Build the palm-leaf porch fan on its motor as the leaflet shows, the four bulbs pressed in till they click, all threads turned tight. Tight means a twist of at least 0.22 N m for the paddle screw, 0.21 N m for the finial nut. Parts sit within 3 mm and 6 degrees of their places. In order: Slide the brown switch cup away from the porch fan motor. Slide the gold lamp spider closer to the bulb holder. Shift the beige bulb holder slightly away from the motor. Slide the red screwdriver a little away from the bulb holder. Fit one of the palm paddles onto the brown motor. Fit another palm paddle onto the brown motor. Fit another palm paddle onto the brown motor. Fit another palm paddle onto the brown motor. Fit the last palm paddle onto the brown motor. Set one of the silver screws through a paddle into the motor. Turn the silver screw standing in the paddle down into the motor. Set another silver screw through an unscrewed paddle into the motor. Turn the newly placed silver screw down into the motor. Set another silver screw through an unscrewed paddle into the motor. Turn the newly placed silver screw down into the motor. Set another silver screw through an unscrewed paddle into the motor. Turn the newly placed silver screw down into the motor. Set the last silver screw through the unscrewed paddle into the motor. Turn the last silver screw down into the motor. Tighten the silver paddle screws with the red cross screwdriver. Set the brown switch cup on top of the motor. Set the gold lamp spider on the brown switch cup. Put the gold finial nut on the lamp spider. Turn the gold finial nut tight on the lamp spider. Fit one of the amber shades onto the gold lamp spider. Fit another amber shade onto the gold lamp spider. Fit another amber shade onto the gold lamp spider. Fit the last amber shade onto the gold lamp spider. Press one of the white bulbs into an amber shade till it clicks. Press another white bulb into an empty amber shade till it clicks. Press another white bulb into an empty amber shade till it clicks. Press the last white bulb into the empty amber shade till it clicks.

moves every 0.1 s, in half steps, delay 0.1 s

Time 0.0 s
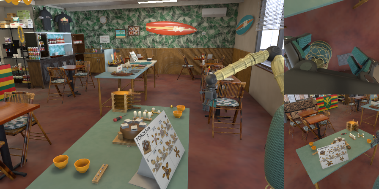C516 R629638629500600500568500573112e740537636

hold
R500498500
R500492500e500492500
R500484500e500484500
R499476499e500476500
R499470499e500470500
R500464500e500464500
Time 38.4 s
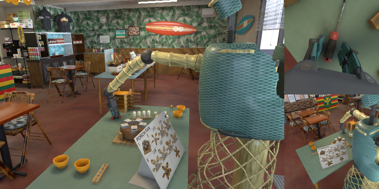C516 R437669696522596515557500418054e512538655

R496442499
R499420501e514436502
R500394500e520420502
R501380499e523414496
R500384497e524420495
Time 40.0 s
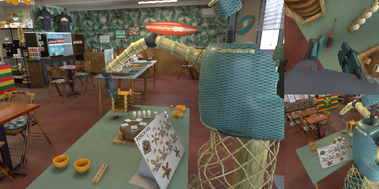C516 R437628696522596515557500418054e520508654

B468500500
B457500499
B454500499
B458500499
B470500499
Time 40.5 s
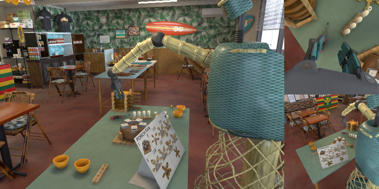C516 R457627691521597515557500418054e541507649

B486500498
B497500489
B500500472
R511492502 B500500457
B500500453
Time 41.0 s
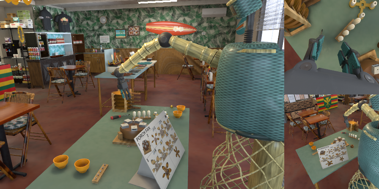C516 R470629701523596514552500415054e553508657

B500500459
B501500474
R494500495
R496496493
hold
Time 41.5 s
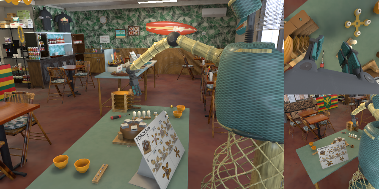C516 R488628720524597511543500410054e563508666

hold
hold
hold
hold
hold
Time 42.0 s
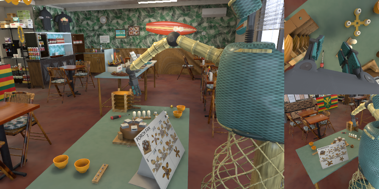C516 R487628719524596511543500410054e563508666

hold
hold
R499490504500480497500
R499480510498456496500
R498476517500432494500
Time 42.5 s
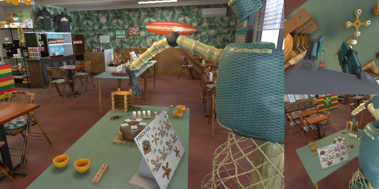C516 R487627720524596514553499415054e564506666

R497480524501418493500e520478513
R493482531501412493500
R493486540503410491500
R492488550505410491500
R491488554505410494500e540490542
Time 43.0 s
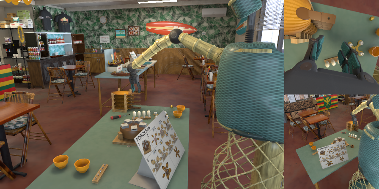C516 R486622729513594530597494478054e570501671

R491490557505410494500e549494554
R492494558507410496500e553498558
R492498553508410497500e559502560
R490498546508408500500e566508567
R491502536509410503500e573516574
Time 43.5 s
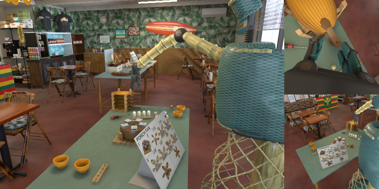C516 R483621744488592537580487558054e585502687

R494506527509412503500e579530579
R498512520507424504500e573540574
R498516514504440504500e562546563
R496518507503466503500e534538537
R494518503501488501500
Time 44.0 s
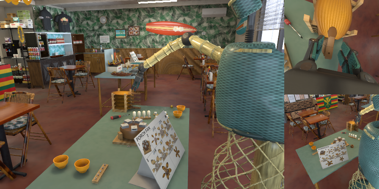C516 R482624751464590526525483595054e600512703

hold
R499502499
hold
hold
R499506501
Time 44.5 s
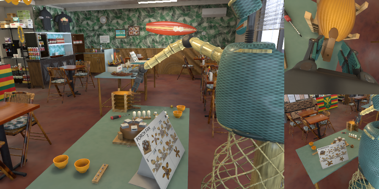C516 R481626751463589525523483596054e600513704

R494514503
R489526506
R486532509
R488532508
R489522506
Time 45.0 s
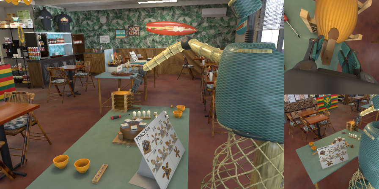C516 R479632753463589525523483596054e597519704

R496510502
R499500499
R500498497501500501460
R500500497500500500460
R500500497500500500460
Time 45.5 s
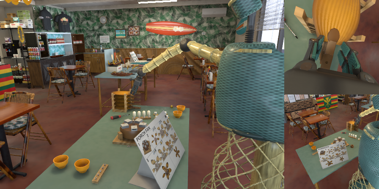C516 R478634754462589525523483596040e595521703

R500498500500500500471
hold
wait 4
R500498497
hold
hold
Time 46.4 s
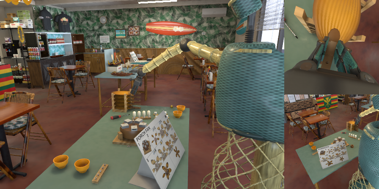C516 R478634754463589525523483596027e595521703

R500480497
R500464497
R498450493
R497446483e517470499
R490448449499496501500
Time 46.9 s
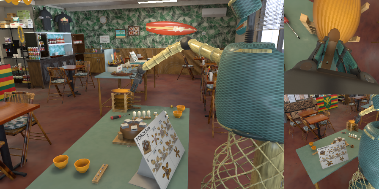C516 R477625752463589525523483596027e598515703

R480456413497490503500
R473474388499488501500
R472490375497488500500e478464468
R473504374496488499500e473476470
R473508376496488502500e469480469
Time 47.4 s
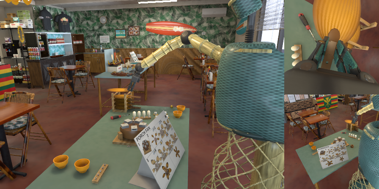C516 R471620723460590519514485598027e594505695

R472510375494486503500e468480464
R473510376494486500500e465486464
R473512374494486500500e463490463
R474512375496486502500e462490462
R475512378496486502500e460494460
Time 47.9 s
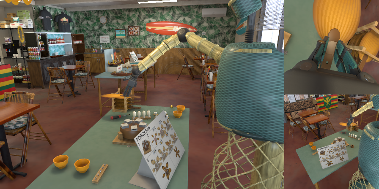C516 R463624689458590510501489599027e583500685

R475510378497486500500e460494458
R473512374494486500500
R472510375494486500500
R473510376496486502500
R473510376496486502500e457506452
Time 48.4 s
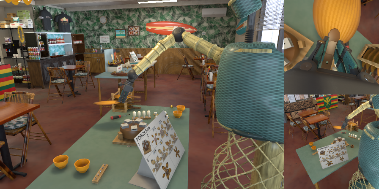C516 R455627655458591501488493599027e572499671

R473510376497486500500e459514456
R473510379496486499500
R475512378494486500500
R474512375496486502500
R474512375496488502500e458522445
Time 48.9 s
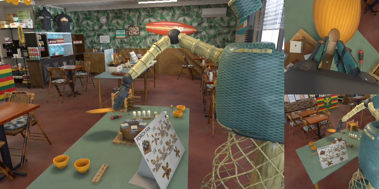C516 R448631621459591493475496597027e560504657

R473512376496488502500
R473522382496488502500
R475532386496488499500
R478544403497490500500e460552455
R485554428496492502500e468548461
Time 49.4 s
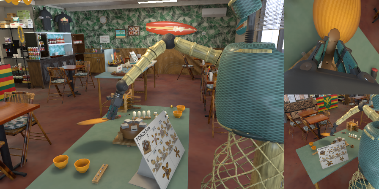C516 R441638590462591486465499593027e548514642

R496552463497496503500e478536474
R504542490
R507532504
R509528505
R506518503
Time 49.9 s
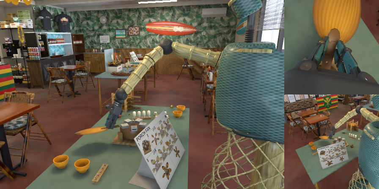C516 R441650586461591484463500593027e545521638

hold
hold
hold
hold
R501500501
hold
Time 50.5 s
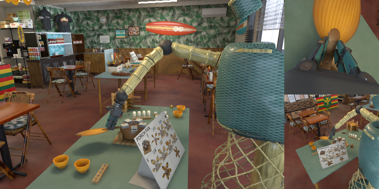C516 R441651586461591485463500593027e545521638

hold
hold
R504498507
R509498514500498500500
R509498511
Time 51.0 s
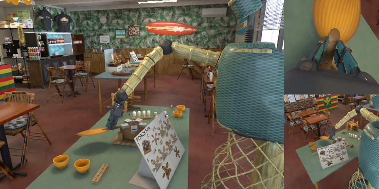C516 R442651587461591485462500593027e545521639

hold
hold
hold
hold
R500498500
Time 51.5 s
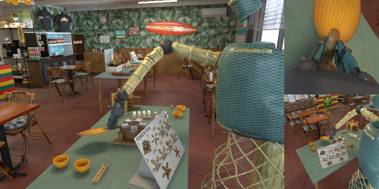C516 R443651588462591484462500593027e545521640

R501498499
R509498503
R514498505
R512496505
R504498501
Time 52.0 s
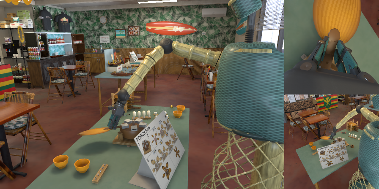C516 R445651589462591484462500593027e546519640

hold
hold
hold
hold
R520498508
R537498516
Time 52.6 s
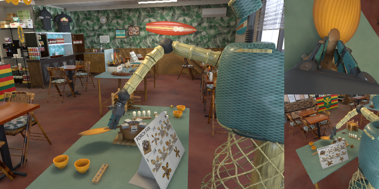C516 R445651589462591484462500593027e547518640

R542498517
R535498516e510476504
R523500511e507484504
R514500505e504492504
hold
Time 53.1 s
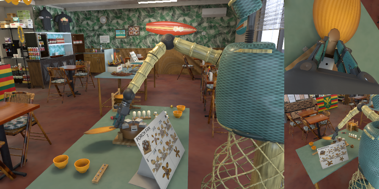C516 R454651593462591484462500593027e549511641

hold
hold
R501498501
R500498500500502500523
hold
hold
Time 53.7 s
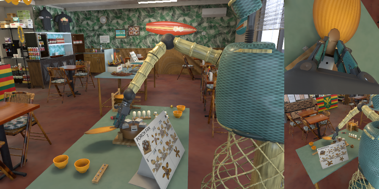C516 R454651593461591485463500593033e549511641

R500500500
hold
hold
hold
hold
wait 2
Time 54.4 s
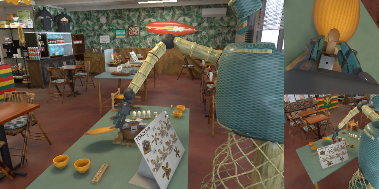C516 R454651593461591485463500593050e549511641

R500500497
hold
hold
hold
R507480504
R516462507
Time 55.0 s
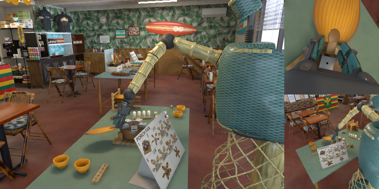C516 R455649593461591485463500593050e549510641

R514454508
R509456514
R507454539
R509448569501500499504e544486582
R515456596e553498601
